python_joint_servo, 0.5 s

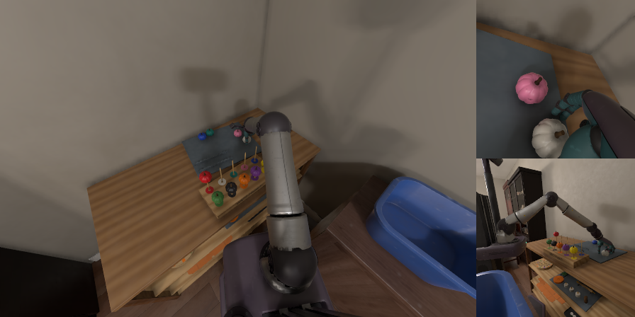R joints 3 63 3 63 -26 19 32, 773 -25 38, 0 0 -100, 98 -21 0, 72, tips 15 3 124, 24 90 125, 6 91 125, -10 40 66, -22 39 60. Torso joints 639. Base. Head -8 50. Camera 20 143 760, 63 -9 -77, -14 -99 0
arm.servo_j([0.051, 1.105, 0.046, 1.092, -0.446, 0.331, 0.551])
arm.gripper.move(0.072)
arm.move_thumb(0.015, 0.003, 0.124)
arm.move_index(0.024, 0.090, 0.125)
arm.move_middle(0.006, 0.091, 0.125)
arm.move_ring(-0.010, 0.040, 0.066)
arm.move_little(-0.022, 0.039, 0.060)
torso.move(0.639)
base.move(0.000, 0.000, 0.000)
head.move(-0.142, 0.876)

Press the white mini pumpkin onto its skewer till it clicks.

arm.servo_j([0.049, 1.116, 0.041, 1.087, -0.446, 0.321, 0.555])
arm.gripper.move(0.060)
arm.move_thumb(0.015, 0.009, 0.124)
arm.move_index(0.024, 0.084, 0.125)
arm.move_middle(0.006, 0.086, 0.125)
arm.move_little(-0.022, 0.039, 0.059)
